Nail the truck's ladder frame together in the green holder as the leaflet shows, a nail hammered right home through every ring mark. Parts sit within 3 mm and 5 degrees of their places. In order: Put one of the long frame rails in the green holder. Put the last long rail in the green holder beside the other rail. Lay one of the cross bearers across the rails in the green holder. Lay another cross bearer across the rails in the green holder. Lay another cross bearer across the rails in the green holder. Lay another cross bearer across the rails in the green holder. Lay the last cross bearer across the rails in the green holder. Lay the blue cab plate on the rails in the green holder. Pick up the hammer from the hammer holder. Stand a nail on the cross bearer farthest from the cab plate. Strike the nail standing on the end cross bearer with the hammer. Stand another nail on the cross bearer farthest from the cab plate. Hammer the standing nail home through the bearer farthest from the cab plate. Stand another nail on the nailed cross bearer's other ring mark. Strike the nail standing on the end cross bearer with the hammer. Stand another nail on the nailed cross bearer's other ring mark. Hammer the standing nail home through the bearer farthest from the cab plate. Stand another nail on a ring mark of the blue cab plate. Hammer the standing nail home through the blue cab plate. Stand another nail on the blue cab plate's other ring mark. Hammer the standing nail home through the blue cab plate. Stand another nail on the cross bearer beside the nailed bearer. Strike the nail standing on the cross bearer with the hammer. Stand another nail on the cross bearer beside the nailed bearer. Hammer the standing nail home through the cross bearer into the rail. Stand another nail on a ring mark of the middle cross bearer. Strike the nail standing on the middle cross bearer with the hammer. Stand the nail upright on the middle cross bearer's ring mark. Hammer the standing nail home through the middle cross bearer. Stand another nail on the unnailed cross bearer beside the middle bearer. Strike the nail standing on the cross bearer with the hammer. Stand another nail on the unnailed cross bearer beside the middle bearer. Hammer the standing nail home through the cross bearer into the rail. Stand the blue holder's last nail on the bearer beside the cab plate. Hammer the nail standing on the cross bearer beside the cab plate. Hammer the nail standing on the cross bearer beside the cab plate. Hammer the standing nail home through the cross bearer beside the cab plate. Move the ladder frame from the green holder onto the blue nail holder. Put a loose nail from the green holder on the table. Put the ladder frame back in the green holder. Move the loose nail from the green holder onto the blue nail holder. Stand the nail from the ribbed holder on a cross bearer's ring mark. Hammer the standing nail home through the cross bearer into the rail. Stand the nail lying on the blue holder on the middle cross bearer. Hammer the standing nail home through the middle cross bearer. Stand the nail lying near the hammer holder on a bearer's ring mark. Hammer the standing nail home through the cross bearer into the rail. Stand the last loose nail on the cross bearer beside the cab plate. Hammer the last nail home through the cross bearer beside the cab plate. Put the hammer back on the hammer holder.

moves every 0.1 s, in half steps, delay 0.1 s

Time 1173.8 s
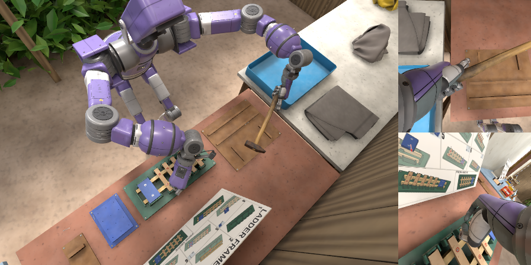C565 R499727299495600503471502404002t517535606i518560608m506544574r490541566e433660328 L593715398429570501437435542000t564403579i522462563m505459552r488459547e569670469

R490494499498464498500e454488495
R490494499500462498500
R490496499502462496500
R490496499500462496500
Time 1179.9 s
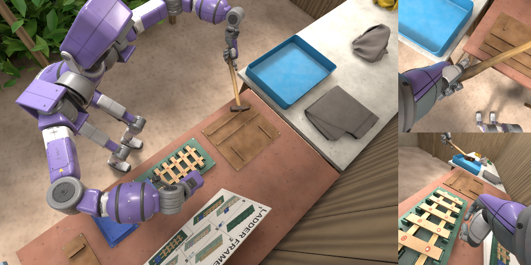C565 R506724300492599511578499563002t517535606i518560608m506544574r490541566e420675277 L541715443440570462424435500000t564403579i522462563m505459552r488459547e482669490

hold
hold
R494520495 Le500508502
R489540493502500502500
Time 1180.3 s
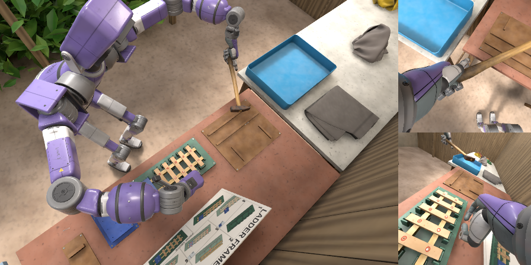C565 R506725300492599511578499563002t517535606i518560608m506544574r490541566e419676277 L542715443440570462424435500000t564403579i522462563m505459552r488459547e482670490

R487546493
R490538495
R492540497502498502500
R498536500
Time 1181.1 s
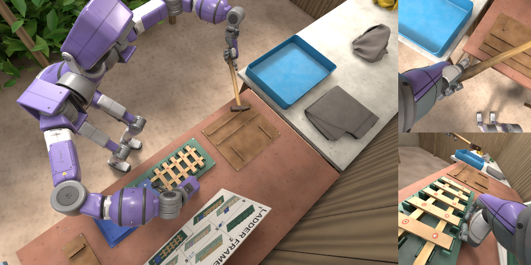C565 R503739299490599512578500563002t517535606i518560608m506544574r490541566e418682276 L541715443439570462424435500000t564403579i522462563m505459552r488459547e482670490

hold
hold
hold
R500500502
R498502502
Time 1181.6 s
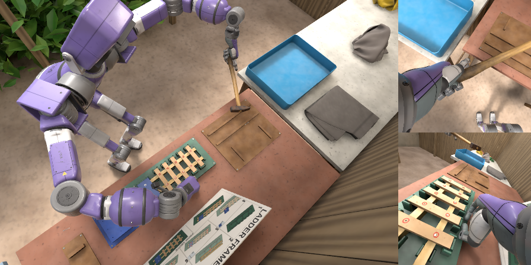C565 R503739299490599512578500563002t517535606i518560608m506544574r490541566e418682276 L541715443440570462424435500000t564403579i522462563m506459552r488459547e482670490

R498502502
R498502502
hold
R498500502
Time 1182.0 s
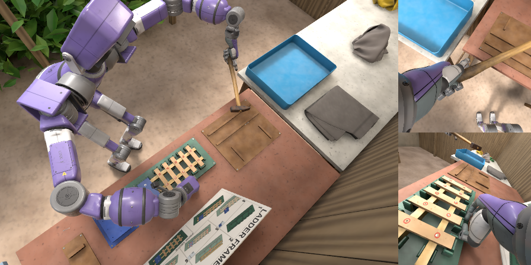C565 R503739300490599512578500563002t517535606i518560608m506544574r490541566e418682276 L541715443440570462424435500000t564403579i522462563m506459552r488459547e482670490

hold
hold
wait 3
R502500502
hold
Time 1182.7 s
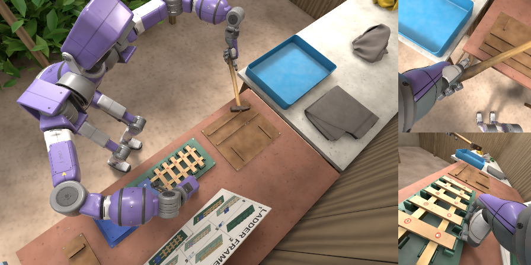C565 R503739300490599512578500563002t517535606i518560608m506544574r490541566e418682276 L541715443440570462424435500000t564403579i522462563m506459552r488459547e482670490

hold
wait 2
R498502500
hold
hold
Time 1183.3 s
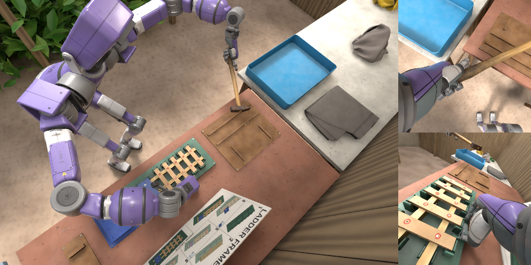C565 R503740300490599512578500563001t517535606i518560608m506544574r490541566e418682276 L541715443440570462424435500000t564403579i522462563m506459552r488459547e482670490

hold
R500502500
Rt501499500
hold
hold
Rt500499501
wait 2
Rt500504501i500496501
hold
Rt500504500i501495500
Ri501495500
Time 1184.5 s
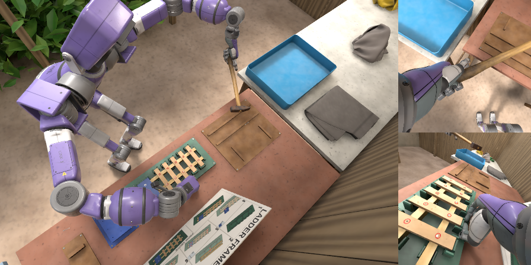C565 R503740300490599512578500563000t517538607i518556608m506544574r490541566e418682276 L541715443440570462424435500000t564403579i522462563m505459552r488459547e482670490

Ri501495500
R498500500t500501500
Rt500503500
Rt500504500
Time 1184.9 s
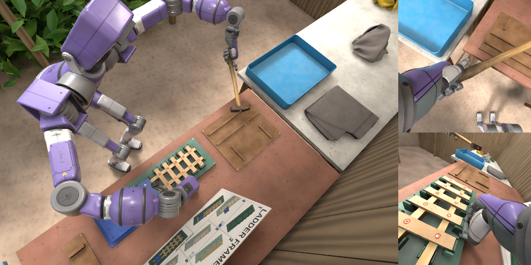C565 R503740300490599512578500563000t517539606i519552608m506544574r490541566e418682276 L542715443440570462424435500000t564403579i522462563m505459552r488459547e482670490

Rt500500499i500498499
Rt501502498i501495497m500500498r500500498
R500502500t501503498m500500497r500500497
Rm500500497
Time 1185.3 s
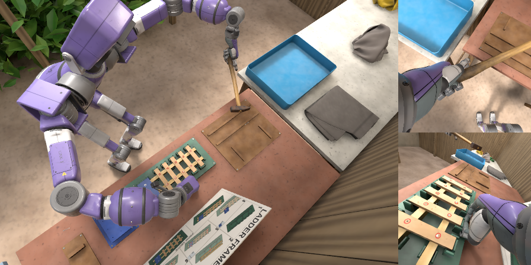C565 R503740300490599512578500563000t517540606i520552608m506544573r490541565e418682276 L542715443440570462424435500000t564403579i522462563m505459552r488459547e482670490

Rm500500497r500500497
Rm500500497r500500497
Rm500500497
Rm500500497r500500497
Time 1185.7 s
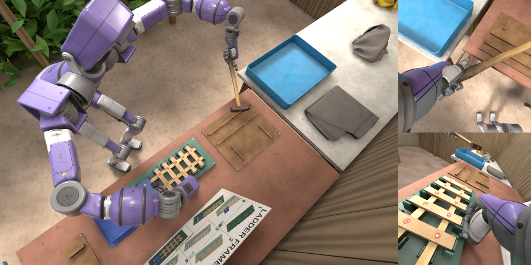C565 R503740300490599512578500563000t518540606i520552608m506544569r490541562e418682276 L541715443440570462424435500000t564403579i522462563m506459552r488459547e482670490

Rm500500497
Rm500500497r500501497
Rm500501498
R498502502
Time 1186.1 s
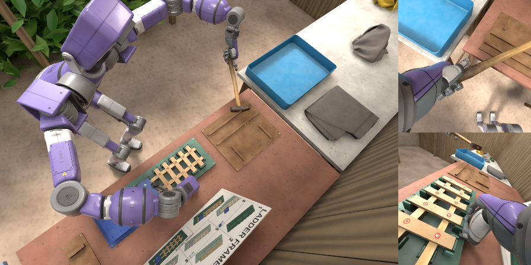C565 R503740300490599512578500563000t518540606i520552608m506544565r490542558e418682276 L542715443440570462424435500000t564403579i522462563m505459552r488459547e482670490

Rm500501499r500501499
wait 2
R500498496
R503494492
R509490487i500495497
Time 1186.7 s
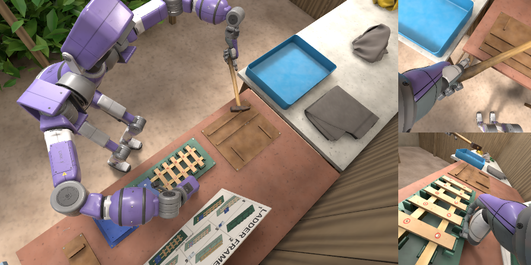C565 R503740299490599512578500563000t518540606i520552608m506545564r490542557e418682276 L542715443440570462424435500000t564403579i522462563m506459552r488459547e482670490

R512490481t500503499i500496498m500500501r500500501
R514490479t500502499m500499502r500499502
R514490481
R509494489m500499502r500499502
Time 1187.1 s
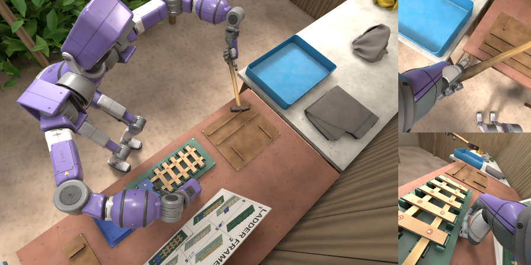C565 R506738296490599512578500563000t517540606i519551608m506544566r490542558e421682277 L541715443440570462424435500000t564403579i522462563m506459552r488459547e482670490

R502498496i500498499m500500502
Ri500498498
Rt501503498i501497498
Rm500500499
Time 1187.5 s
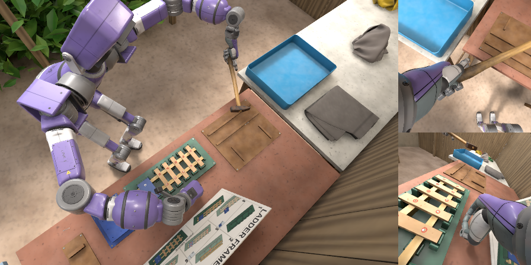C565 R507737295490599512578500563000t517540606i519551608m506544567r490541560e422682277 L541715443440570462424435500000t564403579i522462563m505459552r488459547e482670490

Rt501503498i501496498r500501499
Rm500500498r500501498
Rt500502499i500498498m500500499r500500499
Rm500500501
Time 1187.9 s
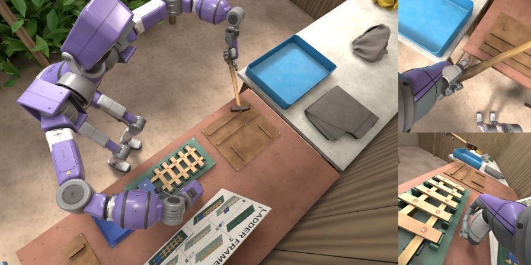C565 R507737295490599512578500563000t518540606i520551608m506544566r490542559e422682277 L541715443440570462424435500000t564403579i522462563m505459552r488459547e482670490

Rt500502499i500498499r500500501
R502494496500506500500t500500499i500501500m500500502r500500502
R505490490498514500500t500496500i499506500m500501503r500499505
R507486487498518500500t500493501i499509500m500501504r500498506
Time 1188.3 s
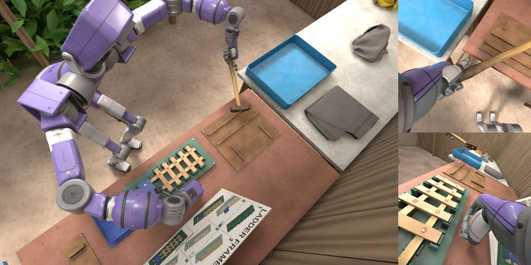C565 R507736294491599512580500561000t517539606i519552608m506544568r490542560e421682277 L542715443440570462424435500000t564403579i522462563m506459552r488459547e482670490

R507484487498520498500t500494501i498508501m500501504r500499505
R505484489498518498500i499505501m500500502
R505488490498514498500m500500502
R502494496500508500500
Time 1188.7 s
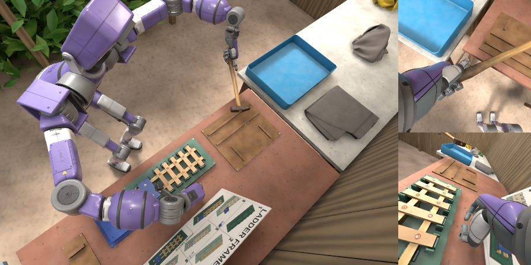C565 R509733291493599512587500549004t517533606i518561608m506545572r490540566e419680276 L541715443440570462424435500000t564403579i522462563m505459552r488459547e482670490

hold
Rm500499501
hold
Rm500499501
hold
R500502500t500499500i500502500
R499512506502506500500
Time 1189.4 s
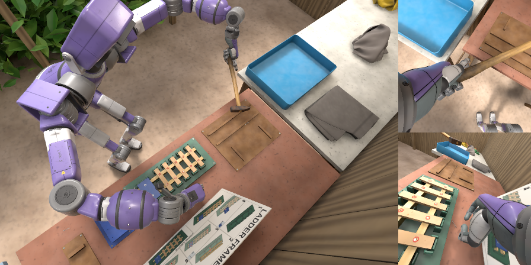C565 R509733291493599512588500547004t517533606i518561608m507543574r490540566e419680276 L541715443440570462424435500000t564403579i522462563m505459552r488459547e482670490

R499524512506514503500
R496530514506518503500
R497530512506518503500i500500499
R499524508i500499499
